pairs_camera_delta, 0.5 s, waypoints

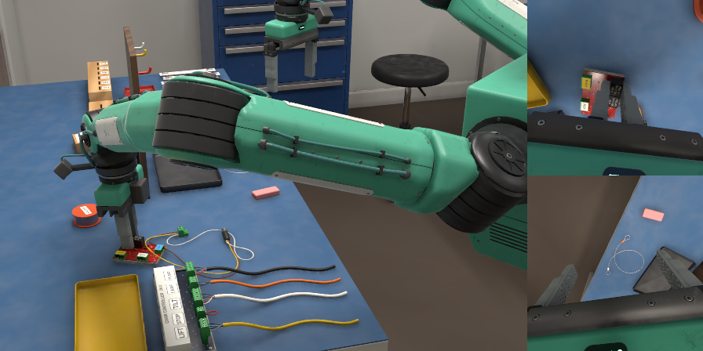R 56 -197 1403, 2 90 45, -65 35 -67, 110. L -236 111 1229, 8 90 43, 18 -43 88, 15. Camera 668, -1 -90 -45

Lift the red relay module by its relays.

R: position x=+0 y=+0 z=+0 rotation rx=+0.0 ry=+0.0 rz=+0.1 | L: position x=+5 y=-19 z=-12 rotation rx=+3.5 ry=-8.2 rz=+16.4 grip=-15
